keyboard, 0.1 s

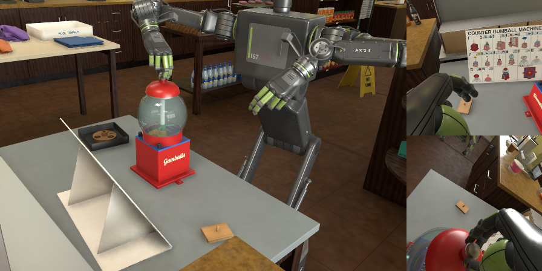R -119 349 1199, 0 100 0, 53 0 -85, 17, tips 13 32 124, 24 63 126, 6 63 125, -10 40 62, -21 39 55. L 191 380 1034, -40 86 31, 60 -1 80, 70, tips 15 -5 125, 24 -89 125, 6 -89 125, -10 -41 66, -21 -39 60. Base. Camera 722, 2 43 90, 100 -5 0

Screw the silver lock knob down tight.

R> d1 s1 e9 x15 ring 0 0 -2 L> x1
